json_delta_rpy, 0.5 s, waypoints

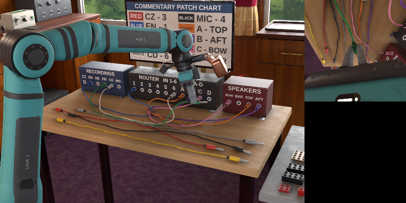R 751 -100 117, 13 -19 -97, 81 58 0, 13. Camera -293 -977 648, 64 68 -36, 71 -70 -5

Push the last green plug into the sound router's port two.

{"arm": {"position": {"x": -23.7, "y": 216.0, "z": 0.9}, "rotation": {"roll": 0.0, "pitch": -0.1, "yaw": 36.5}, "grip": 0.00}}
